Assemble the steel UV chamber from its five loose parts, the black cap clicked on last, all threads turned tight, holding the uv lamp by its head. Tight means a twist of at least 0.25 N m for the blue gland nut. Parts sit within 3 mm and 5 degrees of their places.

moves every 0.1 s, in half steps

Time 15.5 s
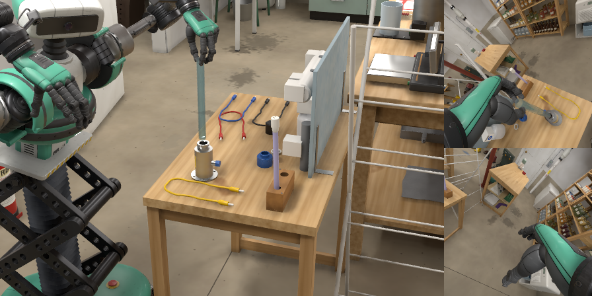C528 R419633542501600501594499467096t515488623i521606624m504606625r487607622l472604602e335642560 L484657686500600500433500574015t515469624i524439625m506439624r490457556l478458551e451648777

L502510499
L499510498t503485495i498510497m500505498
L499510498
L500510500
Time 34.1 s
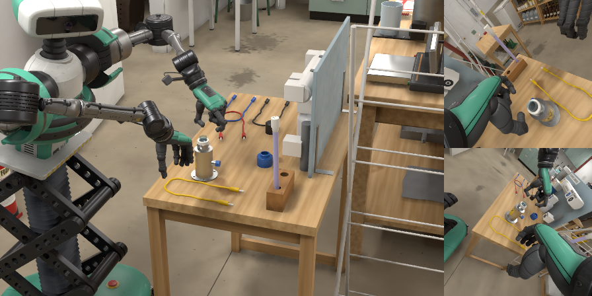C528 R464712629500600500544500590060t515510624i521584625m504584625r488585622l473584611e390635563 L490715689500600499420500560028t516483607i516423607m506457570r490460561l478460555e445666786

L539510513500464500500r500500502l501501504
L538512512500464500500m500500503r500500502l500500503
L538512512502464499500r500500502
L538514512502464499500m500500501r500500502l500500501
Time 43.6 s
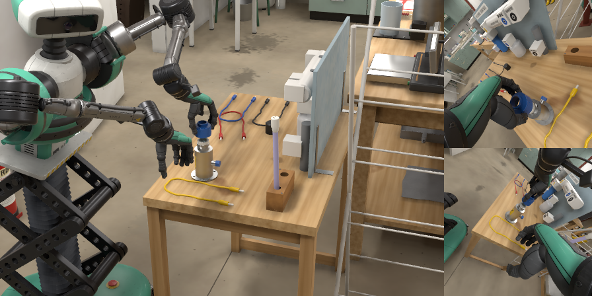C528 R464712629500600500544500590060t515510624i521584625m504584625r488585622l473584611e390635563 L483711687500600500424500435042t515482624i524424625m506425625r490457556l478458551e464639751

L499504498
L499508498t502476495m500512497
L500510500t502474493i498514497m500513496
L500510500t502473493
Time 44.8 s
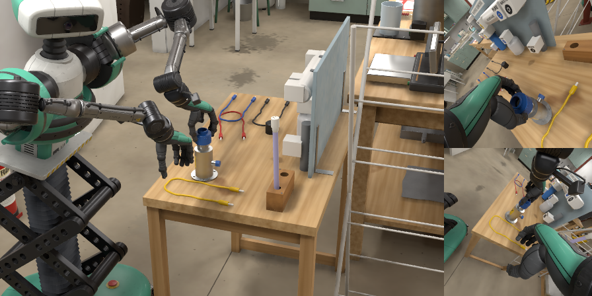C528 R464712629500600500544500590060t515510624i521584625m504584625r488585622l473584611e390635563 L483718686500600500424500435042t515482624i524424625m507425625r490457556l478458551e465641749

L500510500t501473493
L498508501
L498508501
L500510500i499513498
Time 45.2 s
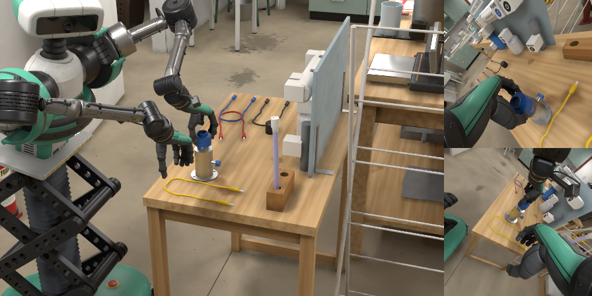C528 R464712629500600500544500590060t515510624i521584625m504584625r488585622l473584611e390635563 L483720686500600500424500435042t515482624i523424625m506425625r490457556l478458551e466642749

L500510500t501474494m501512497
L498498501
hold
hold
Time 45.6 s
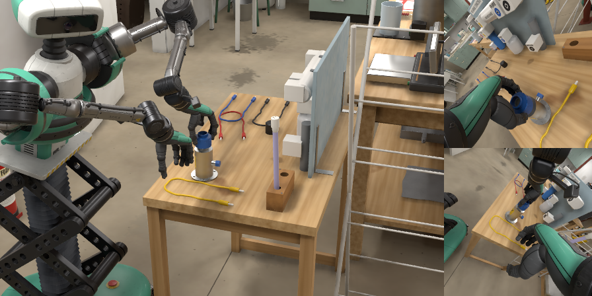C528 R464712629500600500544500590060t515510624i521584625m504584625r488585622l473584611e390635563 L483720686500600500424500435042t515482624i524424625m507425625r490457556l478458551e466642749

hold
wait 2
L500500500500502500500
L500500500500506500500t501475494
L498500501500506500500
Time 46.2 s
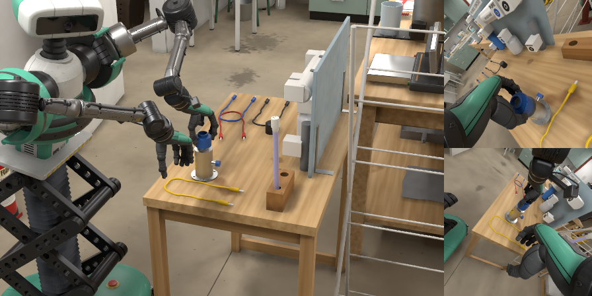C528 R464712629500600500544500590060t515510624i521584625m504584625r488585622l473584611e390635563 L483720686500600500423500436042t515482624i524424625m507425625r490457556l478458551e466642749

L498500501500512500500t501476495i498512498m500512497
L500500500500544500500
L500500500500576500500t501475494
L499500503500592500500t502475494i498513498
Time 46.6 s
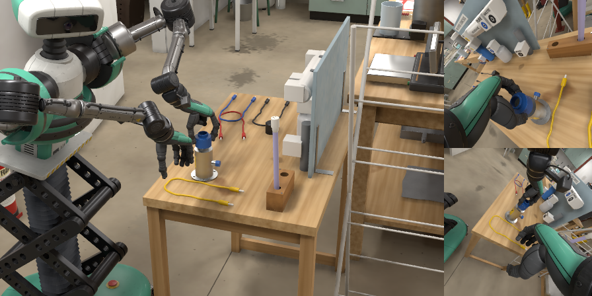C528 R464712629500600500544500590060t515510624i521584625m504584625r488585622l473584611e390635563 L483720686500600500407500462042t514482624i524424625m507425625r490457556l478458551e463643757

L498500501498596501500
L497500499500596500500e446552602
L497500499500596500500e442568596
L497500499500596500500
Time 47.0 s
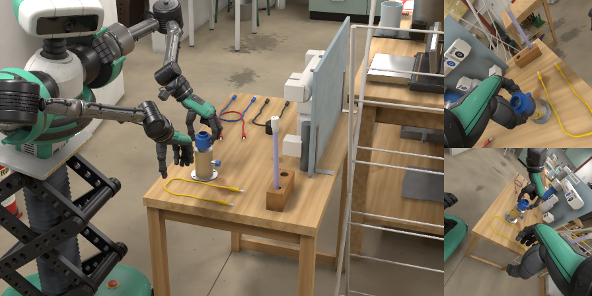C528 R464712629500600500544500590060t515510624i521584625m504584625r488585622l473584611e390635563 L483720686500600501405499532042t514481624i523424626m507425625r490457556l478458551e452653777

L497500499498594501500t502475494i499514497m499513496
L497500499498590501500
L497498499498584501500
L498498501497558499500
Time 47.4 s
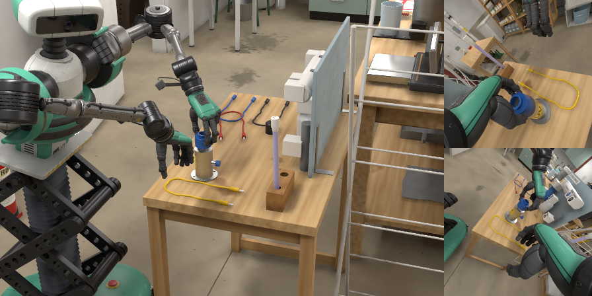C528 R464712629500600500544500590060t515510624i521584625m504584625r488585622l473584611e390635563 L483720686500600501445499584042t514481624i524424625m506425625r490457556l478458551e444659786

L497498499497524499500
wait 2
L500498500500500500500
hold
L497498499
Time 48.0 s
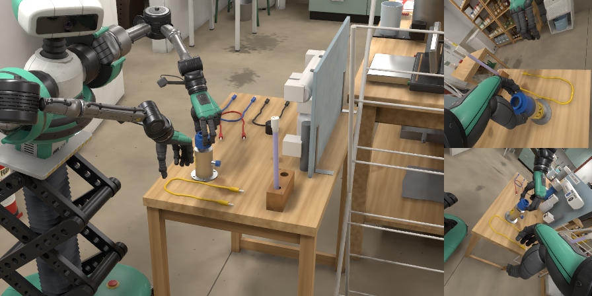C528 R464712629500600500544500590060t515510624i521584625m504584625r488585622l473584611e390635563 L483720686501600500455501589042t514482624i524424625m506425625r490457556l478458551e443659786

hold
hold
L497498499501498502500t501487498i499507499m501507498
L497498499501496502500t501500500i500501500m500501500
L497498499500494500500t500501500i500499500m500499500
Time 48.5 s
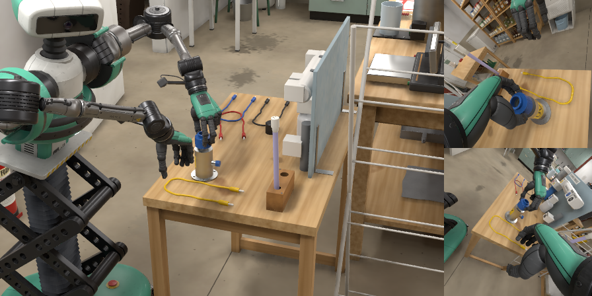C528 R464712629500600500544500590060t515510624i521584625m504584625r488585622l473584611e390635563 L483720686500600500453500589043t514483625i524424625m506424625r490457556l478458551e444659786

L497498499498488501500t500501500i500498500m500498500
Re500500500 L498500501499460503500t501501500i500498500m500498500e502510499
L498500501501430502500t501502500i500497500m500498500
L498500501500412500500t501508500i500493500m500492500r500500503l500501501
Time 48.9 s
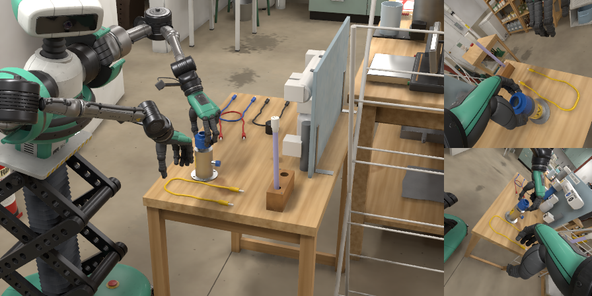C528 R464712629500600500544500590060t515510624i521584625m504584625r488585622l473584611e390635563 L483720686499600500430499572049t514485625i524421626m506421626r490457556l478458551e445660786

L500498500500402500500t501507500i499493500m500492500r500501504l501502505
L502500499500396500500i499496500m500494500r501503505l500501504
L501500497502394499500t500501500m501500500r500502505l500501503
L502500499502394499500r500500504l500500502e572472393
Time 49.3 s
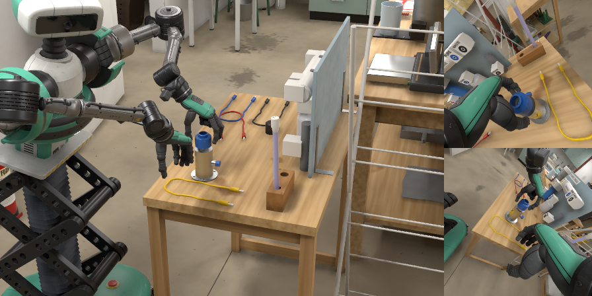C528 R464712629500600500544500590060t515510624i521584625m504584625r488585622l473584611e390635563 L483720686499600499400499505062t515491625i523415626m506414626r490460561l478460555e457656772

L500498500502396499500r500499504
L500498500501396502500r500500502l501500502e548486399
L499500498501396502500r500500502e534468400
L498500501501396502500r500501501l500500502e519440403
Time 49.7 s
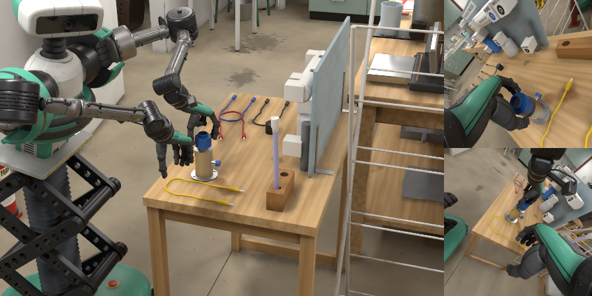C528 R464712629500600500544500590060t515510624i521584625m504584625r488585622l473584611e390635563 L483720686500600499425499434060t515491625i523415626m507415626r490459565l479460557e467651752

L498500501503396501500l500500502e503432411
L500496500503420501500e499456439
L500496500501462502500
L501498502
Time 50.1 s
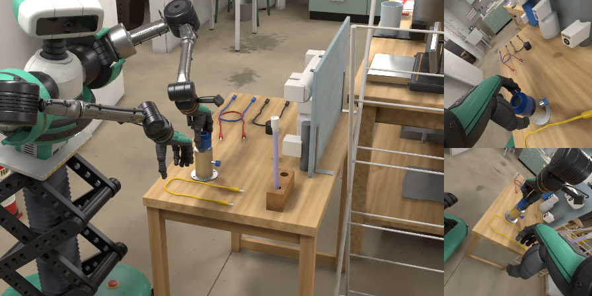C528 R464712629500600500544500590060t515510624i521584625m504584625r488585622l473584611e390636563 L483720686500600500470500405060t515491625i523415626m507415626r490460566l478460559e468642739

hold
hold
hold
L500500500500502500500t500497500i500503500m500504500
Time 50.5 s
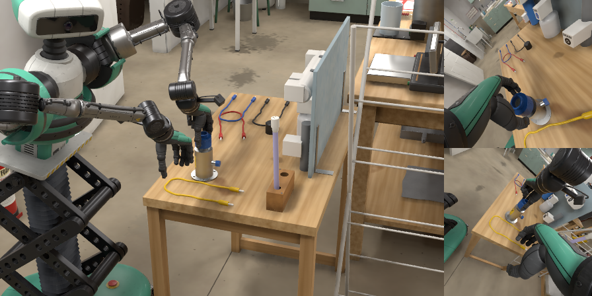C528 R464712629500600500544500590060t515510624i521584625m504584625r488585622l473584611e390636563 L483720686500600500470500404060t515491625i523415626m507415626r490460566l478460559e468642739

L500500500500504500500t500492500i500508500m500509500
L500500500500506500500t500489500i500511500m500511500
L500498500500514500500t500496500i500502500m500502500
L500498500500548500500t501484497i500507499m499507498r500500498l501500499
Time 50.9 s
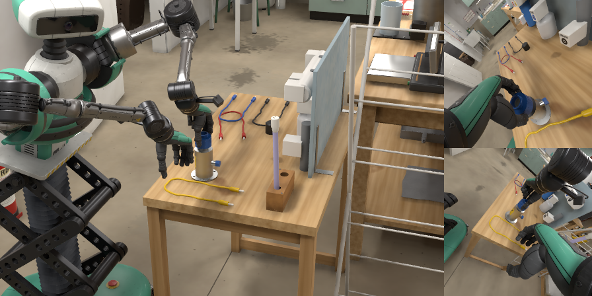C528 R464712629500600500544500590060t515510624i521584625m504584625r488585622l473584611e390636563 L483720686500600500465500406046t515484625i523423626m507424626r490460566l478460559e468642740

L500500500500582500500t502469492i499513497m499514495r500500497l501500497e486486542
L499500503500600500500t503459486i498520496m499520493
L499498503500604500500i498518496r500500497
L499498503499604498500t503459485i498521495m500522493r500500497l500500498e463502592
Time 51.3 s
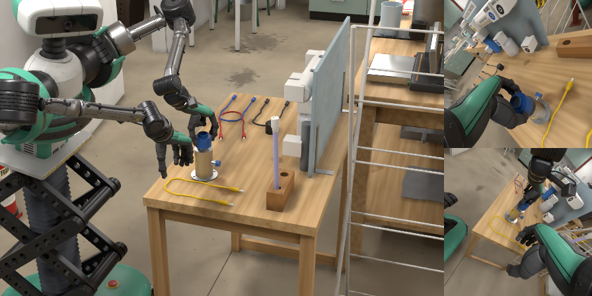C528 R464712629500600500544500590060t515510624i521584625m504584625r488585622l473584611e390635563 L483720686499600500414499449041t517481624i523424625m505425625r490460563l479460557e464640752

L498498501499606498500t501461486m500521493l500500498e457530608
L498498501500606500500t501465489i498518496m500519494r500500497l500500498e451570621
L498498501500604500500t500471492i498515497m500516495r500500497l500499498
L498498501499602498500t500476494i499513498m501514496l500499498e435568595
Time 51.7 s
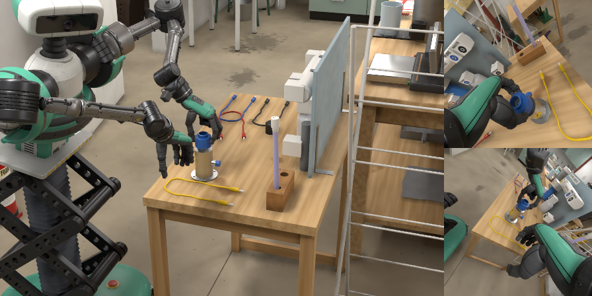C528 R464712630500600500544500590060t515510624i521584625m504584625r488585622l473584611e390635563 L483721686499600500403499524041t516481624i524424625m505424625r490460559l479460554e454650775

L498498501499600498500t499482496i499510498m501511497r500499498l500499498
L498498501499594498500t499485497i499508499m501509498l500499498
L498498501498588501500t499486498r500499499
L498498501498568501500t500482496i499510498m500512497r499499499
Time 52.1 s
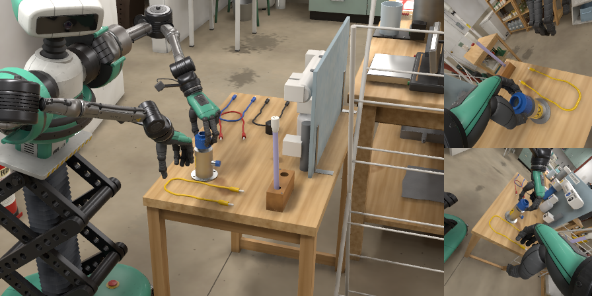C528 R464712629500600500544500590060t515510624i521584625m504584625r488585622l473584611e390635563 L483721686500600501441499581043t514481624i524424625m506423626r490459557l478459552e444658786

L500498500497536499500t501476494i499513497m500516495
Lt502474493i499514497r499499499
Lt502472492i498514497m500517495r500498499
Lt502471492
Lt502472492
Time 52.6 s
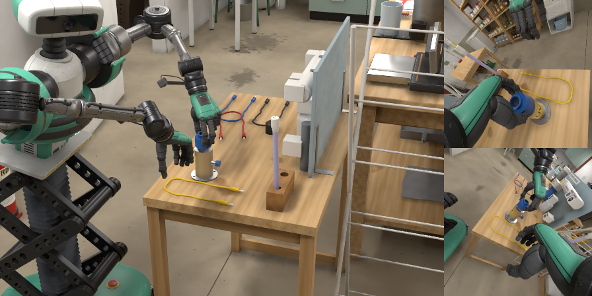C528 R464712629500600500544500590060t515510624i521584625m504584625r488585622l473584611e390635563 L483721686500600500455500589042t514481624i524425625m506424625r490457556l478458551e444659786

L498496501
L497494499t502473493m500516495
Lt502474493
Lt503475494i498513498m500515496
Lt503477494i498512498
Lt503478495i498511498m500514496
Lt502482497i499509499m500511497
L498496501500498500500t501493499i500503499m500504499
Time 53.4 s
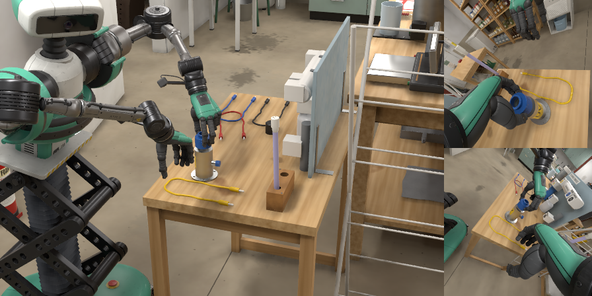C528 R464712629500600500544500590060t515510624i521584625m504584625r488585622l473584611e390635563 L483721686500600500455500589043t514482624i524424625m506424626r490457556l478458551e444659786

L498496501500496500500t500501500i500499500m500499500
L497496499500494500500m500499500
L497496499500490500500t500501500i500498500m500498500
L498498501501464502500t500502500i500498500m500498500
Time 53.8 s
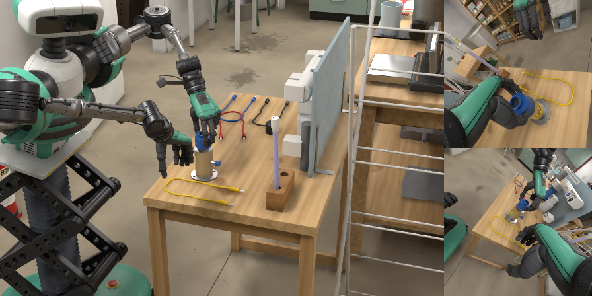C528 R464712629500600500544500590060t515510624i521584625m504584625r488585622l473584611e390635563 L483720686500600500448500585047t514484624i524422625m506421626r490457556l478458551e444659786

Re500500500 L498500501501434502500t501505500i500495500m500495500r500500501l500500501e512508493
L498500501500412500500t501508500i500491500m500493500r500503503
L500500500500402500500t501506500i500493500m500494499r500502506l501502505
L502500499499396498500i500498500m500498499r500501504l500501503
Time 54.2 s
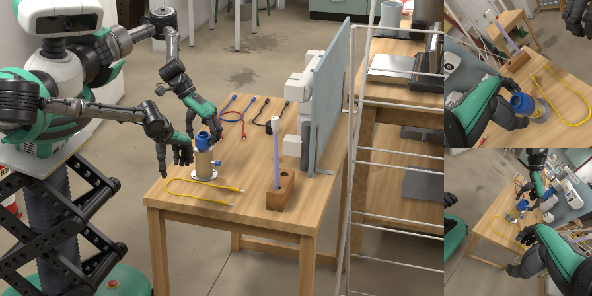C528 R464712629500600500544500590060t515510624i521584625m504584625r488585622l473584611e390635563 L483720687499600500407499536061t515491625i524414625m506414626r490459560l478460554e449658782

L501500497500394500500r500500503
L501500497500396500500r500500502l501502503e571464394
L500500500503396501500l501502503
L499500503503394501500r500500502l501501503e550480395
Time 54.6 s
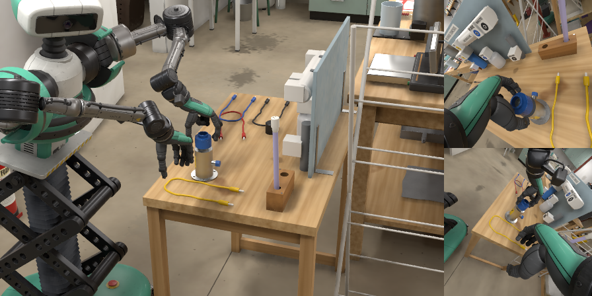C528 R464712629500600500544500590060t515510624i521584625m504584625r488585622l473584611e390635563 L483720686500600499408500460061t515491624i524416625m506415625r490459563l479462558e463653762

L497500499501396502500r500500502e535466398
Re499502498 L500498500501396502500r500500502l500500501e516440402
L501496502501394502500r500500502l500500501e506444416
L498498501501416502500
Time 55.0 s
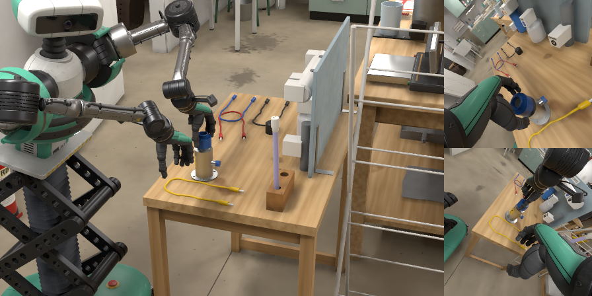C528 R464712629500600500544500590060t515510624i521584625m504584625r488585622l473584611e390635563 L483720686501600499461500408061t515491624i524416625m506415625r490459565l479461559e468644743

L498500501501460502500
L501500502501490502500
L500498500
hold
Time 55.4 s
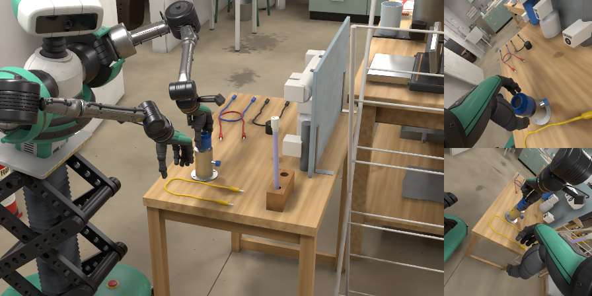C528 R464712629500600500544500590060t515510624i521584625m504584625r488585622l473584611e390635563 L483720686500600500471500404061t515491624i524416625m506415625r490459566l479461559e468644740

L497500499500502500500t500495500i500505500m500505500
L500500500500504500500t500489500i500511500m500511500
L501500502500506500500t500489500i500511500m500512500
L500498500500506500500t500495500i499502500m500502500
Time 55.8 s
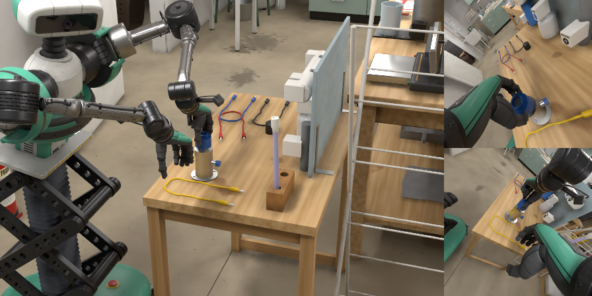C528 R464712629500600500544500590060t515510624i521584625m504584625r488585622l473584611e390635563 L483720686500600500468500405045t515484625i524424626m506425625r490459566l479461559e468644740

L500498500500528500500t501483497i499507499m500505498r500500498l500499499
L500500500500568500500t503467491i498515497m499512496r500500497l501500497
L499500503500594500500t503460486i498521495m499518494e481484552
L499498503499602498500r500500497l501499497
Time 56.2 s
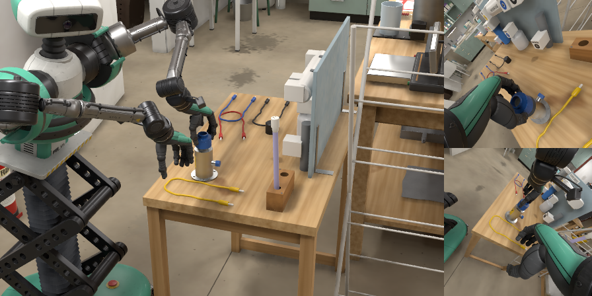C528 R464712629500600500544500590060t515510624i521584625m504584625r488585622l473584611e390635563 L483720686500600500425500434041t516481624i524424625m505425625r490459563l479461557e466642746

L499498503499604498500t503460485i498524494m500521493r500500497l501499497
L499498503502604499500t503462487i498523494m500520494
L498500501502604499500t502467489i498520495m500517495r500500497l500500498
L499500498500604500500t501472492i498516497m500514496l500500498e445566615
